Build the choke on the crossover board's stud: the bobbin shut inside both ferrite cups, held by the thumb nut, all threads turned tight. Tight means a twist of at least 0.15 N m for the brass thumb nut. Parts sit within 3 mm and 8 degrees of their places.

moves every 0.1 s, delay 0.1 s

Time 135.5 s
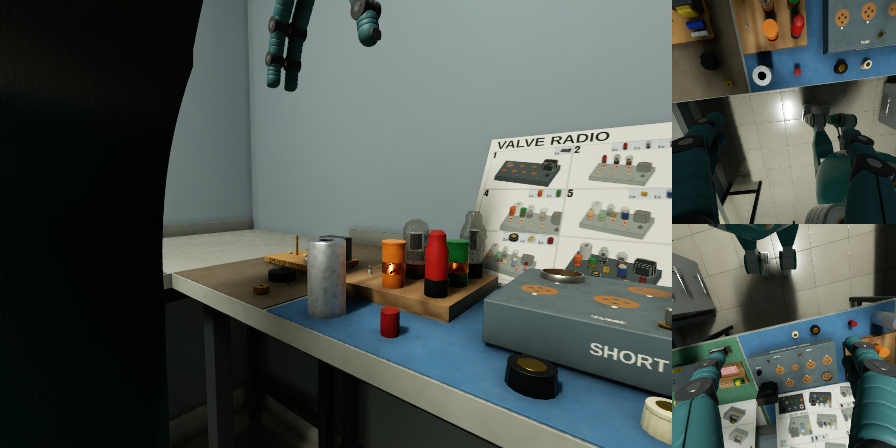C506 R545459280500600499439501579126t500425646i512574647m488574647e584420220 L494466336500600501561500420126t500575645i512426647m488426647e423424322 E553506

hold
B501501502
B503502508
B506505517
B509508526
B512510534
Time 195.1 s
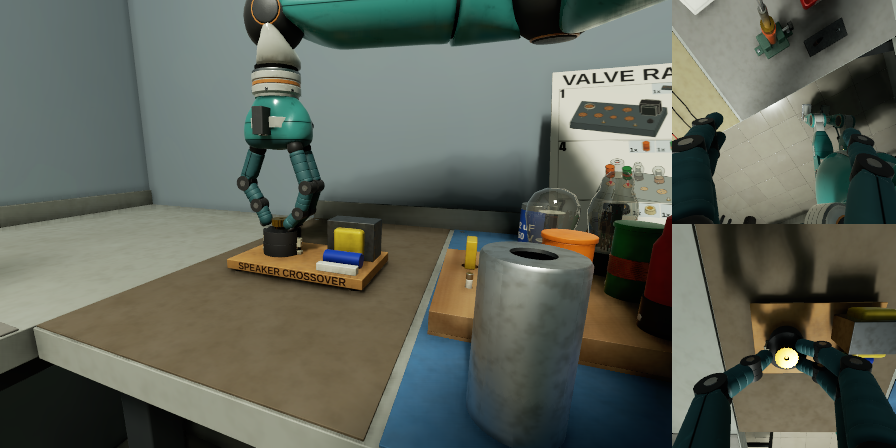C512 R481522357500600500593500463021t500481645i512519647m488519647e554462340 L389463227499600501582500557126t500575645i512426647m488426647e400421155 E466512

R500500500500519500500t500508497i500494498m500493498e499496500
R500500501500529500500t500508496i500494497m500493497
R500499501500542500500t500507497
R501499501499552500500t500508497i500493498m500492497
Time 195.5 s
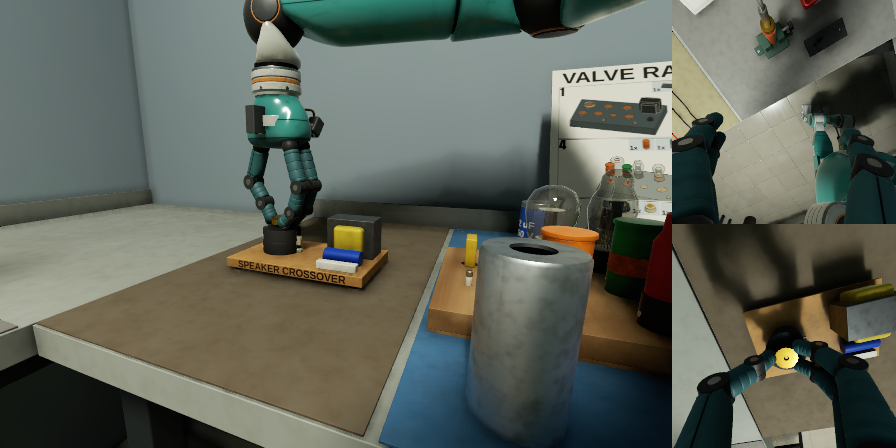C512 R482521358500600500575500434015t500484644i512517646m488517646e554460340 L389462227499600501582500557126t500575645i512426647m488426647e400421155 E466512

R501499501499556500500t500509497i500492498m500491497e500496500
R501499501500557500500t500510496i500491497m500490496
R502499500500558500500t500512496i500490497m500488496
R502499500500558500500e503496499
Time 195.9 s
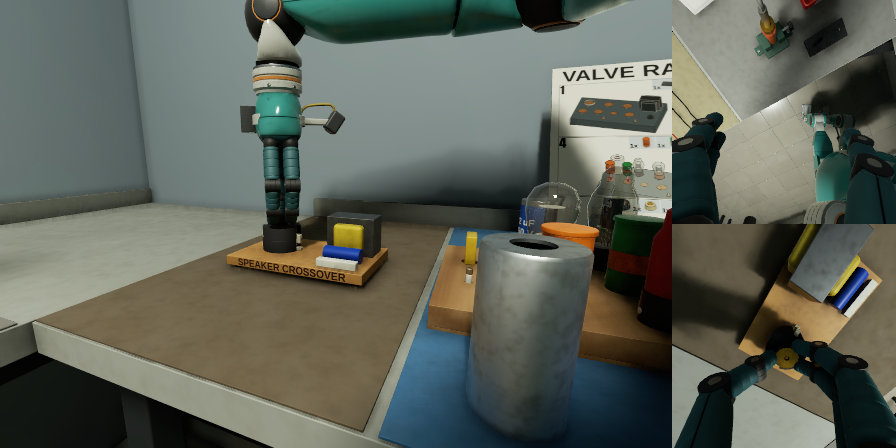C512 R482521358500600500512500401015t500484644i512516646m488517646e554459340 L389462227499600501582500557126t500575645i512426647m488426647e400421155 E466512

R501499500499558500500
R501499499499558500500t500512495i500489496m500488496
R501499499499557500500e502497500
R501499499500557500500t500511495i500491496m500489496
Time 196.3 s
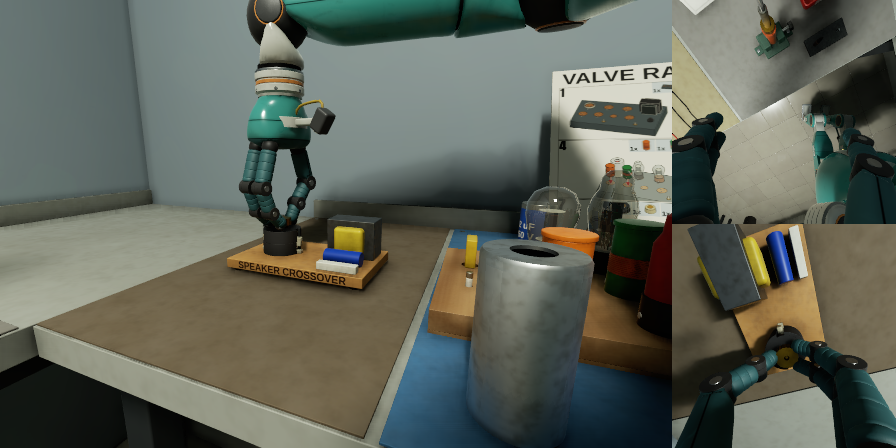C512 R483522358500600500432500426014t500485644i512516646m488516646e555459339 L389463227499600501582500557126t500575645i512426647m488426647e400421155 E466512

R501499499500558500500t500509496i500492497m500490497
R501499499500558500500t500508497m500491497e501496499 Le500500501
R500499499499557500500
R500499499499557500500i500493498m500491497
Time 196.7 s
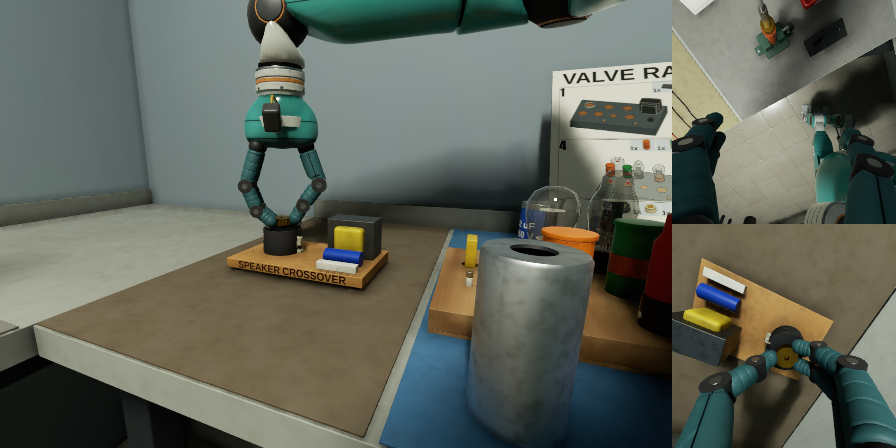C512 R483521357500600500401500513015t500484644i512516646m488517646e555457339 L389463227499600501582500557126t500575645i512426647m488426647e400421155 E466512

R500499498499558500500t500508497m500492497e500496499
R499499498500558500500
R499499499500558500500t500507497
R499499499500557500500e500496499
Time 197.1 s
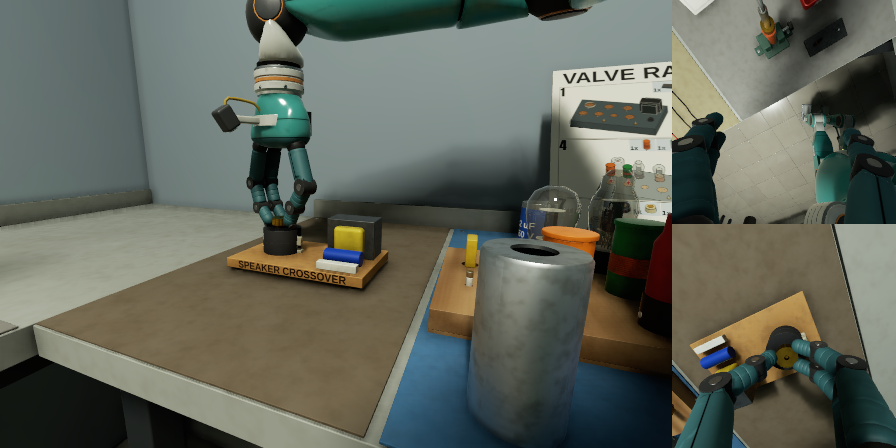C512 R483521356500600500436500577015t500484645i512516646m488517646e555456339 L389463227499600501582500557126t500575645i512426647m488426647e400421155 E466512

R499500499499557501500i500494498m500493498
R499499500499557501500t500506498
R499499500499558500500e499495499
R498499500500558500500
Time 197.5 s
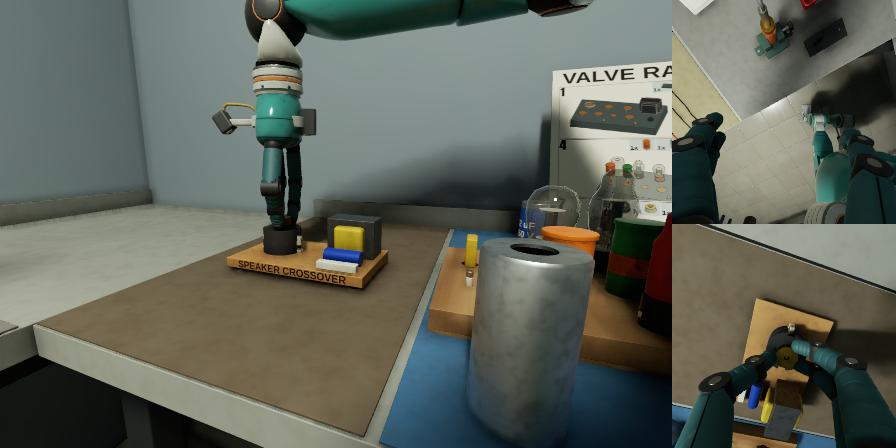C512 R482521356500600500526500596015t500484645i512516646m488517647e554455339 L389463227499600501582500557126t500575645i512426647m488426647e400421155 E466512

R499499500500558500500
R499500500499557500500e498495499
R499499501499557500500i500495498m500494498
R499499501499554500500t500506498
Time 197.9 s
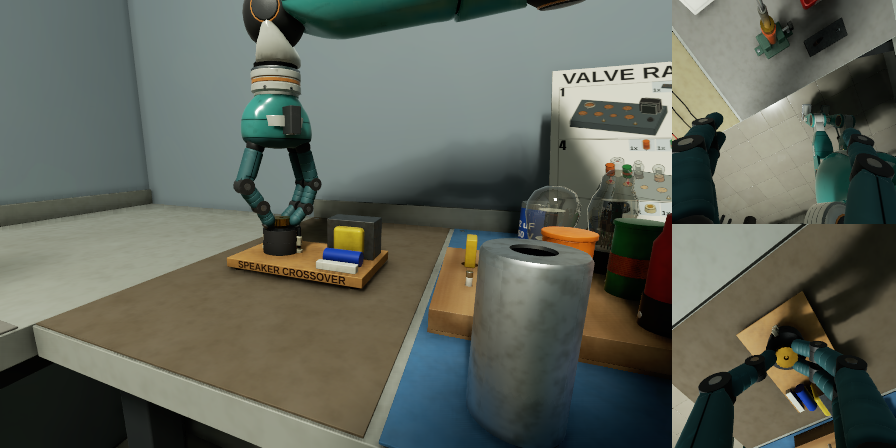C512 R481521357500600500590500543015t500484645i512516646m488517647e553453339 L389462227499600500582500557126t500575645i512426647m488426647e400421155 E466512

R499499501500534500500
R500499500500512500500t500505498
hold
hold
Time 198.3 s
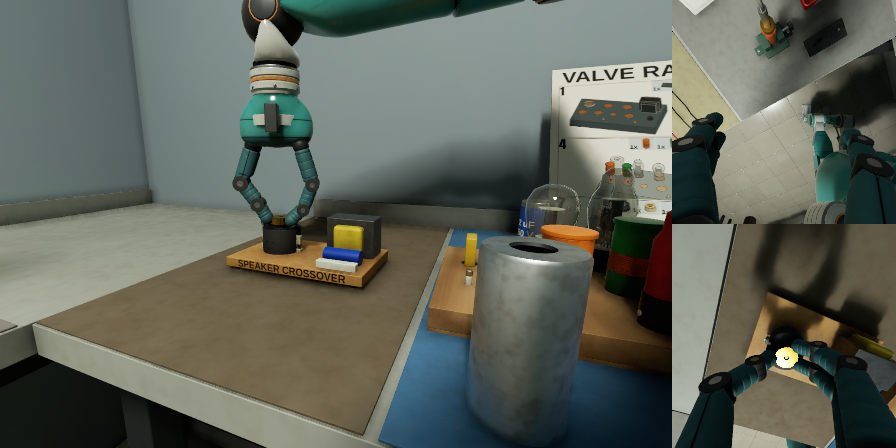C512 R481521357500600500600500504015t500484645i512516646m488517647e553453339 L389462227499600501582500557126t500575645i512426647m488426647e400421155 E466512

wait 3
R499499499
hold
hold
R499498499500498500500t500503499i500497499m500497499
R499498499500496500500t500499500i500499500m500499500
R499499499500492500500t500498500i500501500m500502500
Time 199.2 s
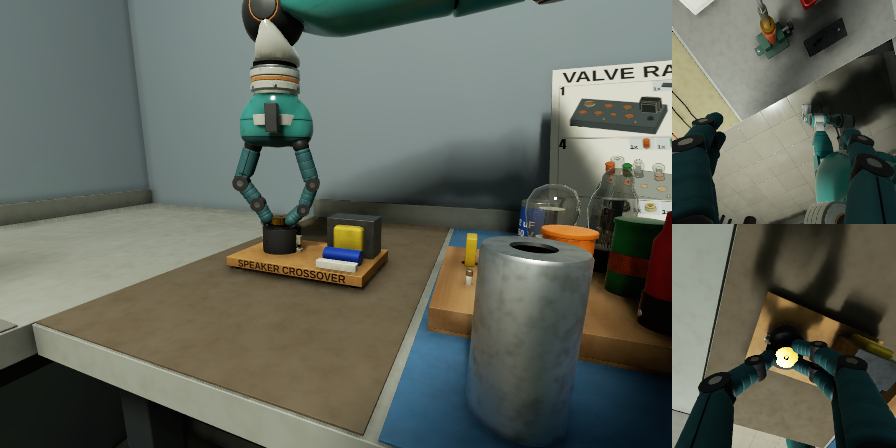C512 R481521357500600500600500506016t500484645i512517646m488517647e553453339 L389462227499600501582500557126t500575645i512426647m488426647e400421155 E466512

R500499499500485500500t500497500i500502500m500503500
R500499499501467500500t500496500i500503499m500504499
R501500499501450500500i500502499m500503500e502501500
R501501499500443500500m500502500
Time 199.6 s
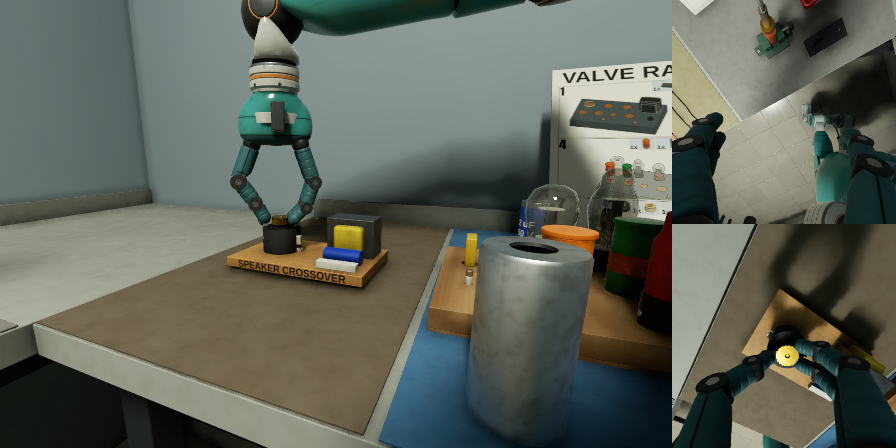C512 R481521357500600500591500542023t500480645i512521647m488520647e553453339 L389462227499600501582500557126t500575645i512426647m488426647e400421155 E466512

R501500499500441500500
R502500499501441500500t500499500e502501500
R502500500501440500500
R502500500501440500500t500499501i500501501
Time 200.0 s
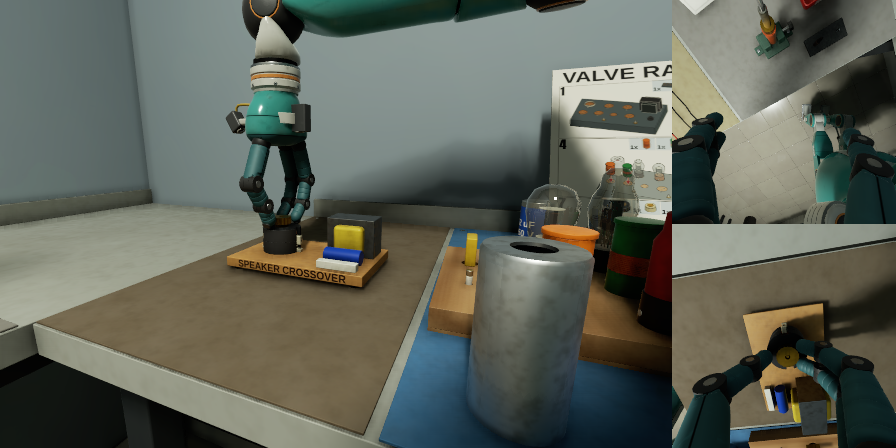C512 R482520356500600500527500596025t500478645i512521646m488521647e554454339 L389462227499600501582500557126t500575645i512426647m488426647e400421155 E466512

R502501500500441500500
R502501500500441500500t500499500e502501500
R501500501501440500500
R501500501501440500500
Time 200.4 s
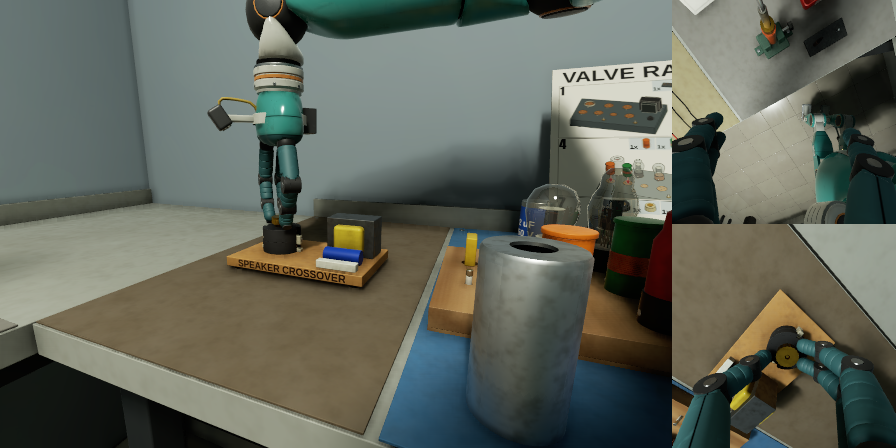C512 R482521356500600499451500587027t500478646i512522647m488522647e555456339 L389462227499600501582500557126t500575645i512426647m488426647e400421155 E466512

R501501501501440499500
R500499502501441500500e500500499
R500500502501441500500
R500500502501440500500
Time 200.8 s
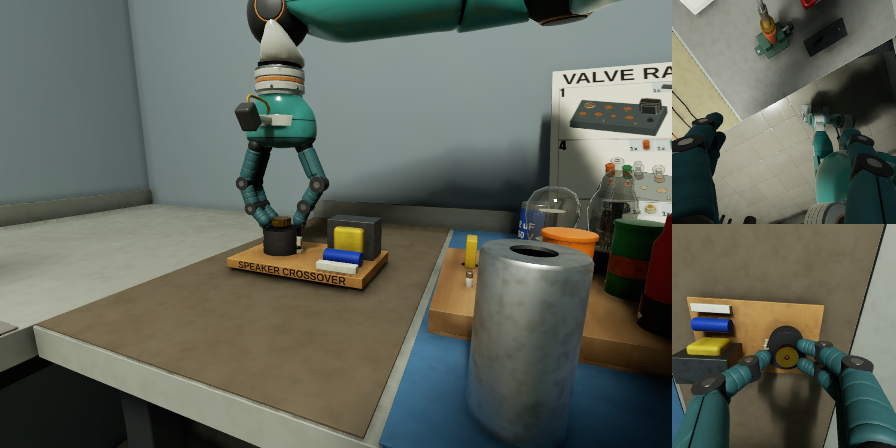C512 R483521357500600500400500507027t500477645i512522647m488522647e555457339 L389463227499600501582500557126t500575645i512426647m488426647e400421155 E466512

R500500501500440500500
R499500501500441499500e498501501
R499500501501441500500
R498500501501440500500
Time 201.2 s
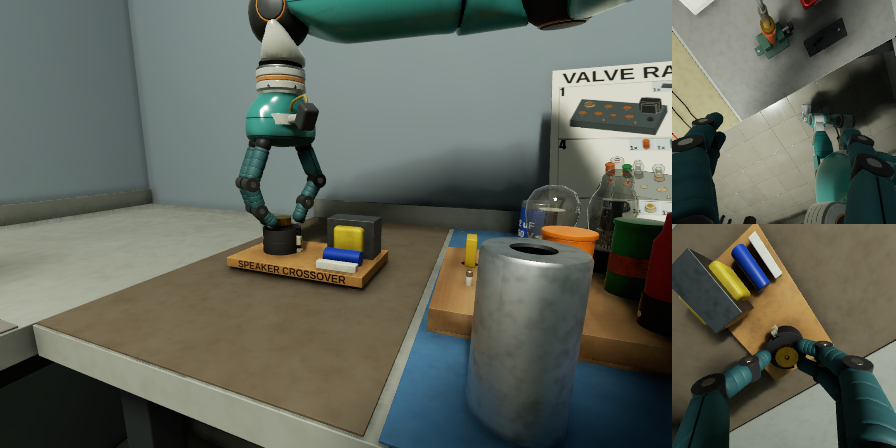C512 R483521357500600500432500427027t500477645i512522647m488522647e555458339 L389462227499600501582500557126t500575645i512426647m488426647e400421155 E466512

R499500501501440500500e498502501
R499500501501441500500
R499499500501441500500
R498500499501440500500e499500500
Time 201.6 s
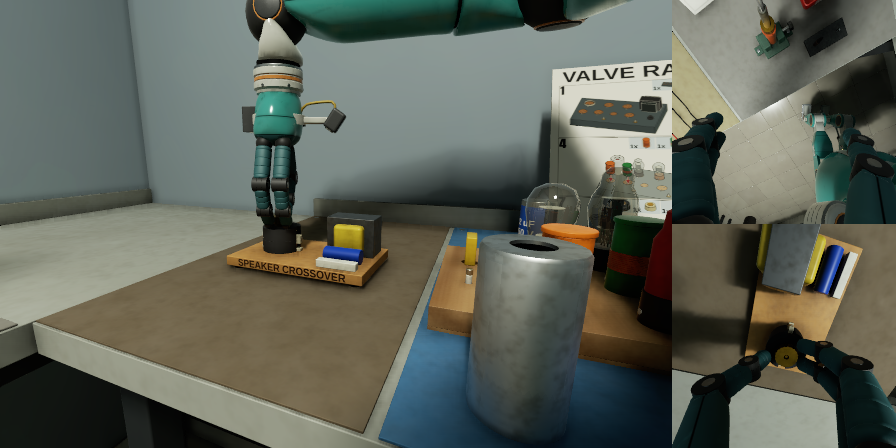C512 R482520358500600500513500401027t500477645i512522647m488522647e554459340 L389462227499600501582500557126t500575645i512426647m488426647e400421155 E466512

R498501499500440500500
R499500499500441500500
R500501499501445500500
R500500499501465500500
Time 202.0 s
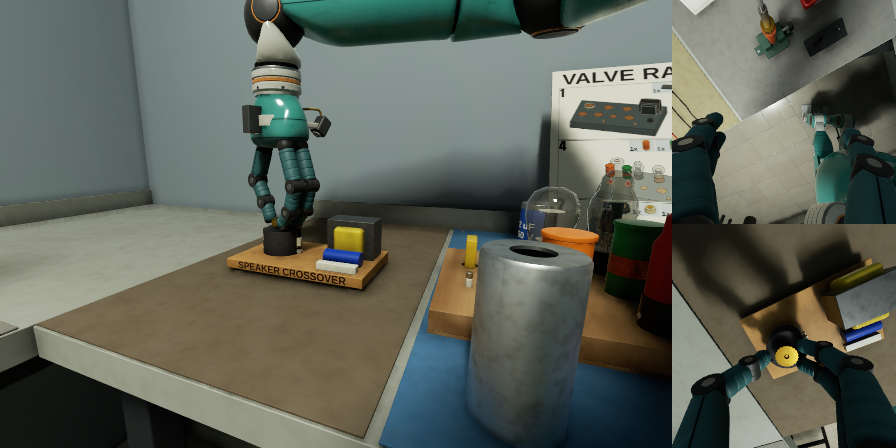C512 R481521358500600499579500439027t500477645i512522647m488522647e554461340 L389463227499600501582500557126t500575645i512426647m488426647e400421155 E466512

R499499500500487500500
hold
R500500500500500500500
Rt500504500i500495500m500496500
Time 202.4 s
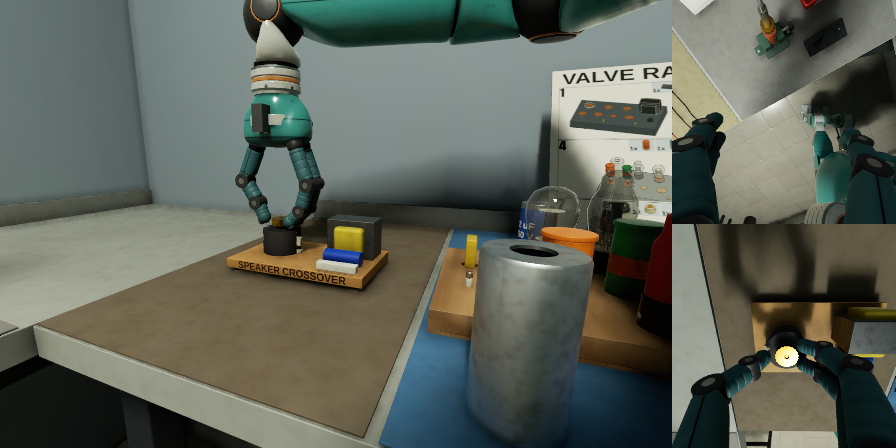C512 R481521357500600500594500466027t500477645i512522647m488522647e554462340 L389463227499600501582500557126t500575645i512426647m488426647e400421155 E466512

R500500500500502500500i500494500m500495500
R500500500500504500500t500504501i500494500m500495500
R500500500500507500500t500504501i500496500m500496500
R500500500500510500500t500502499i500497499m500497499e499497500
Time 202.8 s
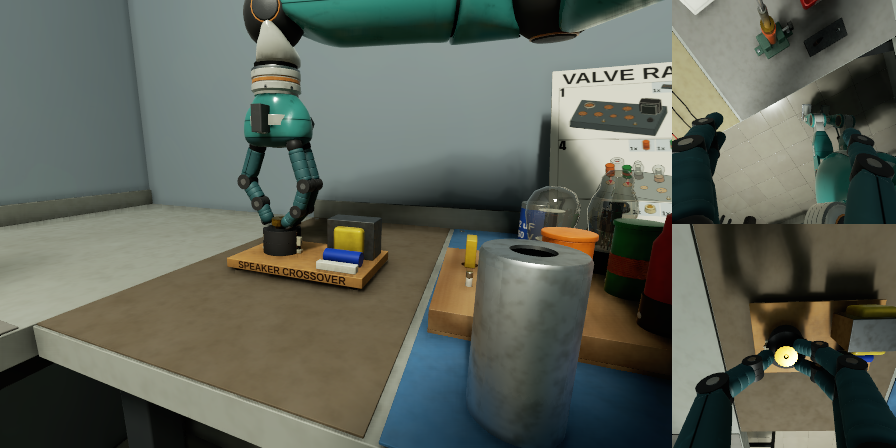C512 R481521357500600500592500461019t500481646i512518647m488518647e554462340 L389463227499600501582500557126t500575645i512426647m488426647e400421155 E466512

R500500501500519500500t500508496i500492497m500493497
R500500501500529500500t500511495i500489496m500490496
R500500501500541500500i500491496e499498500
R500499501500550500500t500513494i500489495m500488495
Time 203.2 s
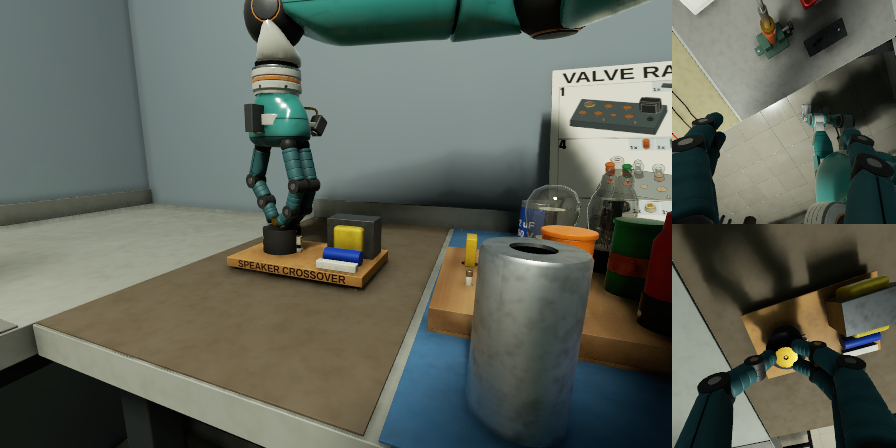C512 R482521358500600500568500427015t500484644i512515646m488516646e554460340 L389462227499600501582500557126t500575645i512426647m488426647e400421155 E466512

R501499501499554500500i500488495
R501499501499555500500t500515494i500487495m500486495e500496500
R501499500500555500500t500516494i500486495m500485495
R501499500500555500500t500516493i500485494m500484494
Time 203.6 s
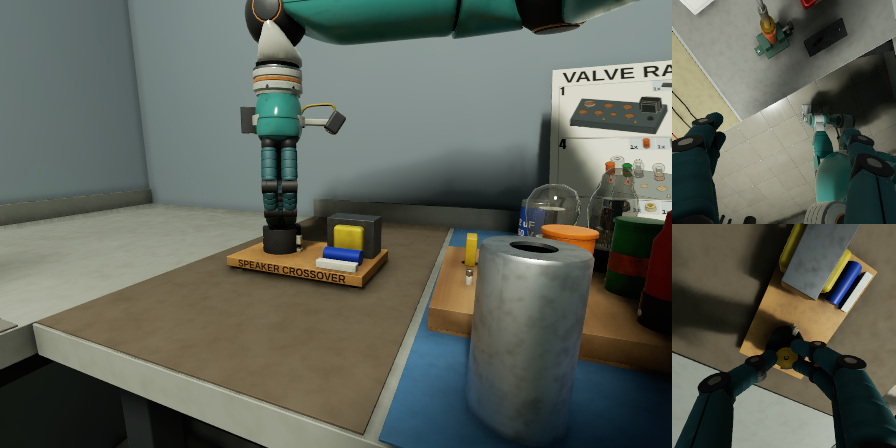C512 R482521358500600500494500400014t500484644i512515646m488516646e554459340 L389462227499600501582500557126t500575645i512426647m488426647e400421155 E466512

R501499500500556500500e502495500
R502499500499556500500t500515493i500487495m500486495
R501499500499555500500
R501499499500555500500t500513494i500488495m500488495
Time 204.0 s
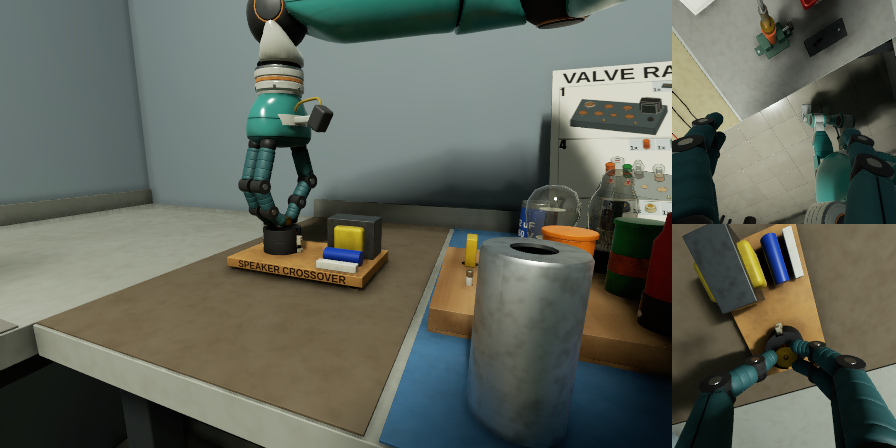C512 R483521357500600499423500437014t500484644i512515646m488516646e555458339 L389462227499600501582500557126t500575645i512426647m488426647e400421155 E466512

R501499499500555500500t500513495i500488496e501497500
R501499499500555500500t500512495
R501499499499556500500e501495499 Le500500500
R501499498499556500500
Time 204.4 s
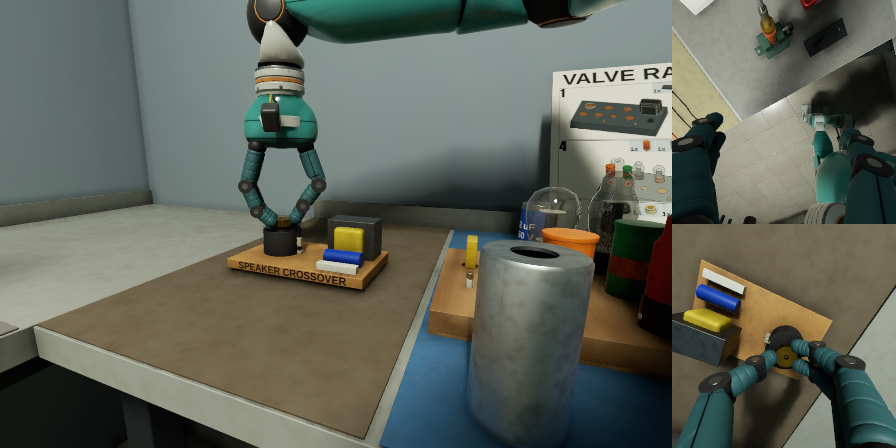C512 R483521357500600500400500503014t500484644i512515646m488516646e555458339 L389463227499600501582500557126t500575645i512426647m488426647e400421155 E466512

R500499498499555500500
R500499498500555500500t500511496i500489496m500488496e500496499
R500499498500555500500
R499499498499555500500m500489496
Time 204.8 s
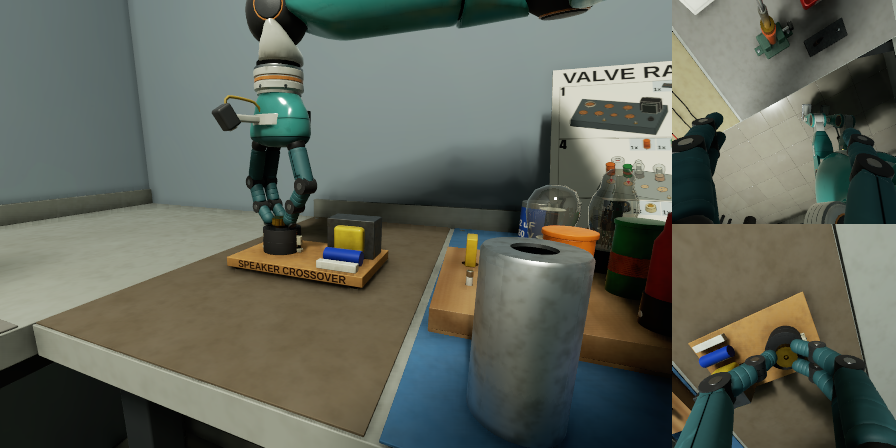C512 R482521357500600500434500575014t500484645i512515647m488516646e555456339 L389462227499600501582500557126t500575645i512426647m488426647e400421155 E466512

R499499499499555500500t500510496i500490496e499495499
R499499499499556500500
R499499499499556500500t500509496i500491496m500489496
R499500499499554500500i500491497
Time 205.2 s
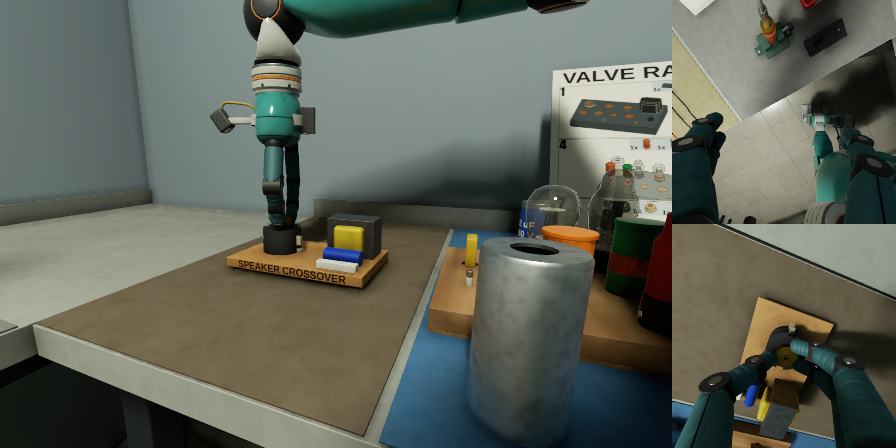C512 R482521357500600500511500599014t500484645i512515646m488516647e554455339 L389462227499600501582500557126t500575645i512426647m488426647e400421155 E466512

R499500499500546500500i500492497
R500499499500536500500e500495499
R501499498499520500500t500510496m500485494
R502500497499507500500
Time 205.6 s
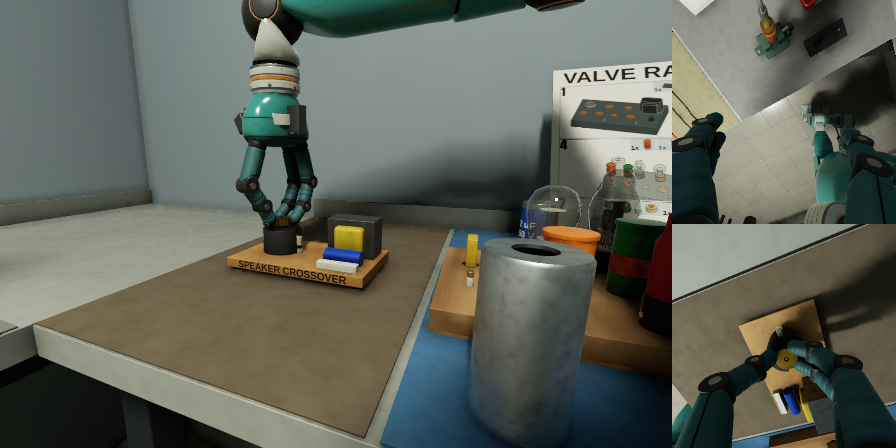C512 R481521357500600500567500575013t500484644i512512646m488518647e553454339 L389463227499600501582500557126t500575645i512426647m488426647e400421154 E466512

R502500497
hold
Rt500508497i500497499m500488496
R502499497t500503499i500499500m500496499
Rt500499500i500501500m500501500
R502498497t500498500i500502500m500502500
R502497497t500496500i500503500m500503500
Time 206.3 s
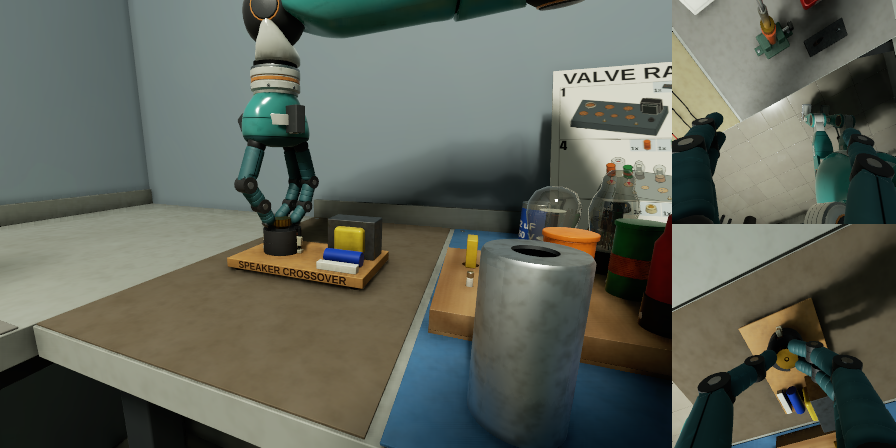C512 R481521357499600500567500574017t500483645i512514646m488520647e553454339 L389463227499600500582500557126t500575645i512426647m488426647e400421154 E466512

R502489497t500496500i500503499m500503499
R501480498t500487500i500515499m500511499
R498466496t500480501i500524500m500518500
R496456491t500475501i500527501m500522500
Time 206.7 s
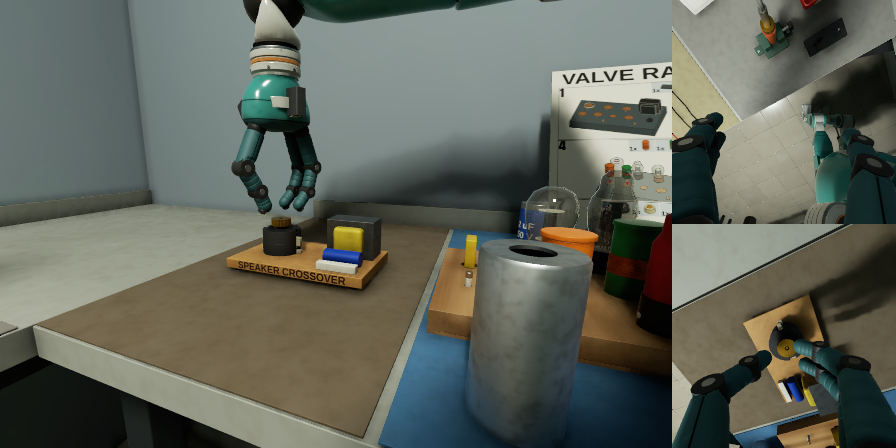C512 R481512356500600500567500574039t500471645i512527646m488529647e554451338 L389463227499600501582500557126t500575645i512426647m488426647e400421155 E466512

R492455481t500482500
R490461474t500490500e492481495
R491473477
R494483484
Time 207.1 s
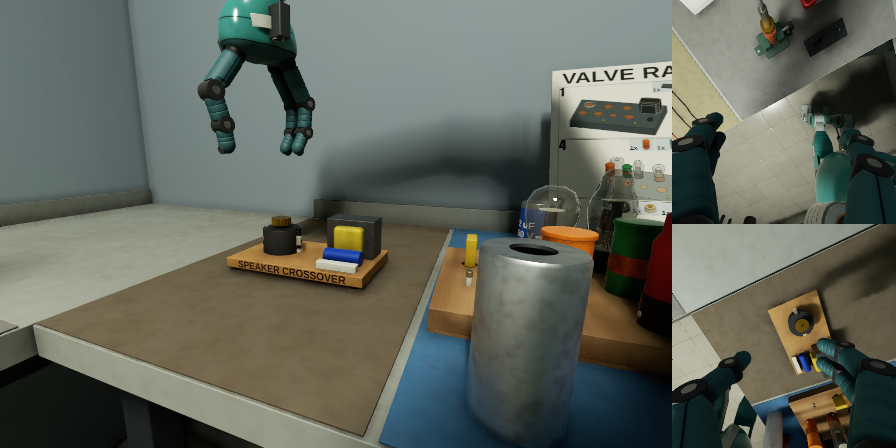C512 R478495347500600500567500574074t500454645i512545647m488545647e551443336 L389462227499600501582500557126t500575645i512426647m488426647e400421155 E466512

R497492492
hold
hold
hold
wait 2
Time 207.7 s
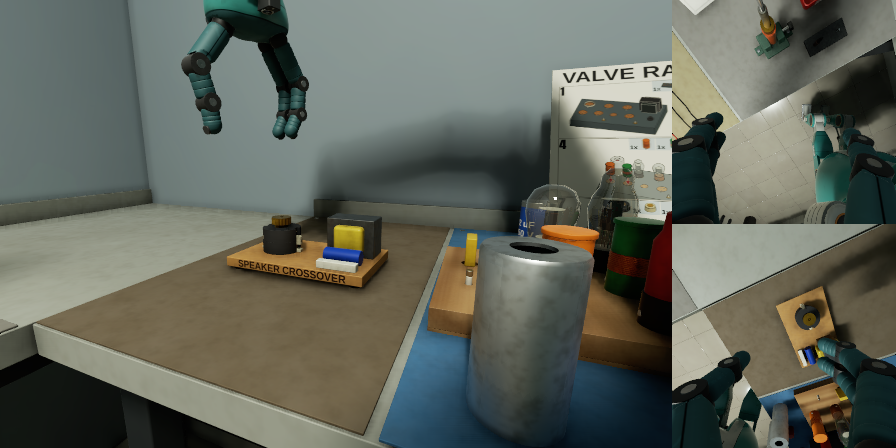C512 R477493345500600500567500574074t500454646i512545647m488545647e551442336 L389462227499600501582500557126t500575645i512426647m488426647e400421155 E466512

R500501501
hold
hold
hold
hold
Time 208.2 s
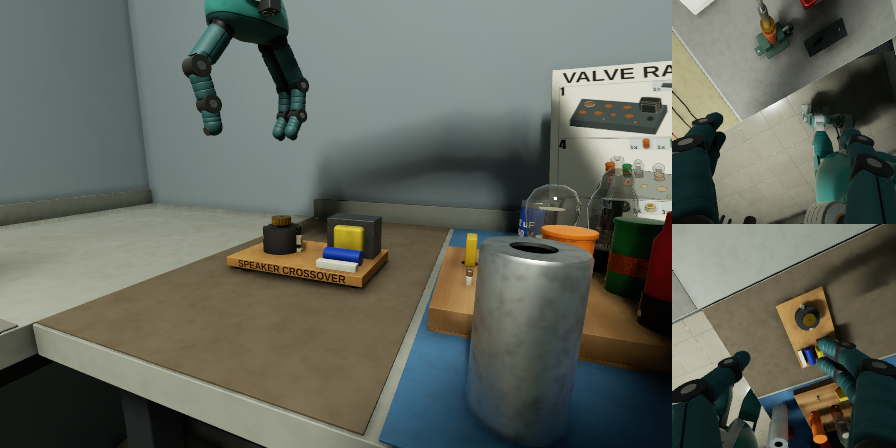C512 R477493345500600500567500574074t500454646i512545647m488545647e551442336 L389462227499600501582500557126t500575645i512426647m488426647e400421155 E466512

hold
hold
hold
hold
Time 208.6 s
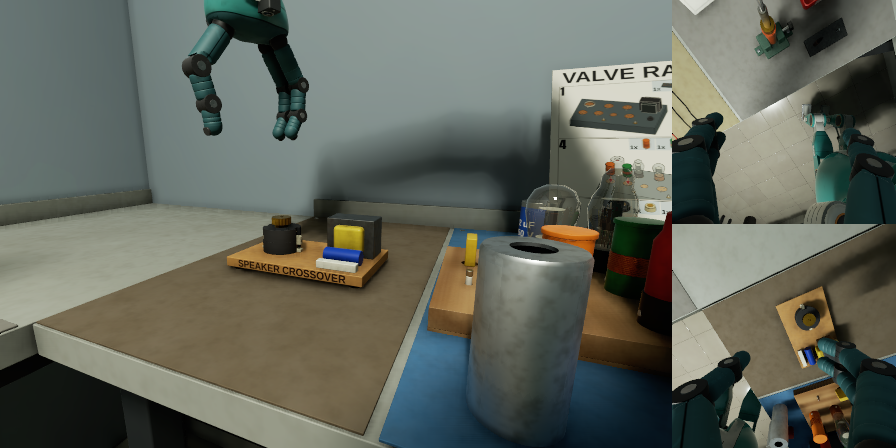C512 R477493345500600500567500574074t500454646i512545647m488545647e551442336 L389462227499600501582500557126t500575645i512426647m488426647e400421155 E466512

hold
hold
hold
hold
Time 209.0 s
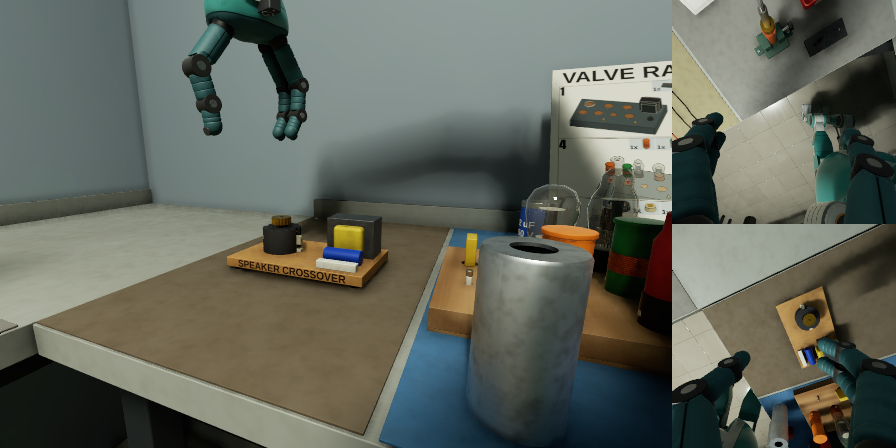C512 R477493345500600500567500574074t500454646i512545647m488545647e550442336 L389462227499600501582500557126t500575645i512426647m488426647e400421155 E466512

done
